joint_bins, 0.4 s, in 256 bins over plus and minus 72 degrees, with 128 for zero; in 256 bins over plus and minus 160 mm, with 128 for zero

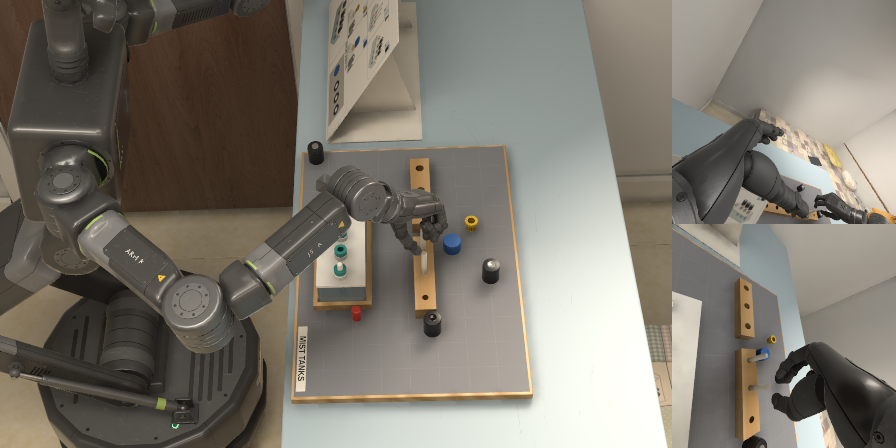R joints 97 50 -77 89 78 -62 -14, 631 -245 130, 23 -21 -95, 67 74 0, 21, tips 15 29 124, 24 65 125, 6 65 125, -10 40 66, -21 39 60. L joints 75 35 -5 97 73 -82 77, 573 214 415, 20 -95 -24, -97 -22 5, 96, tips 15 12 123, 21 -106 124, 4 -106 125, -13 -107 122, -28 -104 102. Torso joints 193. Base. Camera 558 -1422 1637, -4 63 -77, 100 -2 -7

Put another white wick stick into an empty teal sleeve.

124 129 127 129 125 132 129 56 128 128 128 128 128 128 128 128 128 128 128 128 128 128 128 128 128 128 128 128 128 128 255 128 128 128 128 128 128 128 128 128 128 128 128 128 128 128 128 128 128 128
